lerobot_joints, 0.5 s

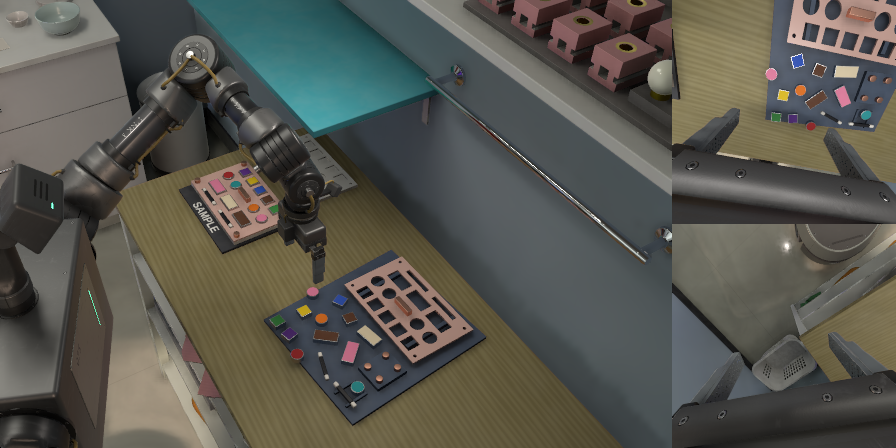R joints -17 134 21 114 -68 37 137, 417 -451 256, 0 0 -100, 0 100 0, 110. L joints 128 30 -122 108 -69 27 6, 507 244 184, 0 0 -100, 38 -93 0, 110. Torso joints 621. Base. Camera 421 -803 1289, 10 71 -69, 99 -14 0
{"right_j1.pos": -17.4, "right_j2.pos": 134.3, "right_j3.pos": 21.4, "right_j4.pos": 113.8, "right_j5.pos": -68.3, "right_j6.pos": 36.8, "right_j7.pos": 136.5, "right_grip.pos": 100, "left_j1.pos": 127.7, "left_j2.pos": 29.9, "left_j3.pos": -121.9, "left_j4.pos": 108.1, "left_j5.pos": -69.0, "left_j6.pos": 27.0, "left_j7.pos": 6.4, "left_grip.pos": 100, "t1.pos": 620.9, "forward.pos": 0.0, "left.pos": 0.0, "turn_left.pos": 0.0}

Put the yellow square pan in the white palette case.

{"right_j1.pos": -17.3, "right_j2.pos": 134.3, "right_j3.pos": 21.4, "right_j4.pos": 113.8, "right_j5.pos": -68.3, "right_j6.pos": 36.8, "right_j7.pos": 136.5, "right_grip.pos": 100, "left_j1.pos": 126.6, "left_j2.pos": 29.6, "left_j3.pos": -121.6, "left_j4.pos": 118.2, "left_j5.pos": -68.2, "left_j6.pos": 12.1, "left_j7.pos": 16.6, "left_grip.pos": 64, "t1.pos": 620.9, "forward.pos": 0.1, "left.pos": 0.0, "turn_left.pos": 0.0}
